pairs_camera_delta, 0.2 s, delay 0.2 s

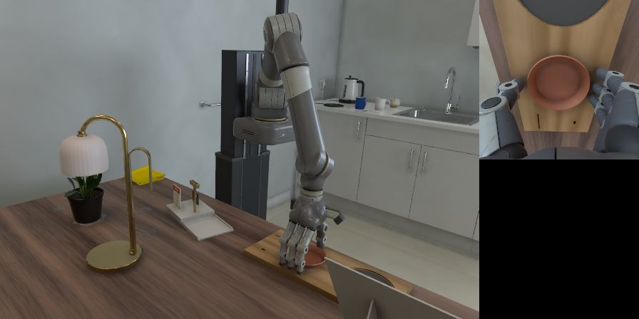R 199 275 1085, -2 96 29, -68 19 -70, 133, tips 0 -79 176, 30 76 178, 0 77 178, -30 77 178. Base. Camera 616, 3 -96 -29

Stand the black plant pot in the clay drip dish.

position x=-14 y=-33 z=-4 rotation rx=+1.2 ry=-1.1 rz=+0.3 grip=+19 thumb thumb_x=+0 thumb_y=-10 thumb_z=+2 index index_x=+0 index_y=+9 index_z=+1 middle middle_x=+0 middle_y=+8 middle_z=+2 ring ring_x=+0 ring_y=+14 ring_z=+0 | base forward=+0 left=+0 turn_left=+0.0
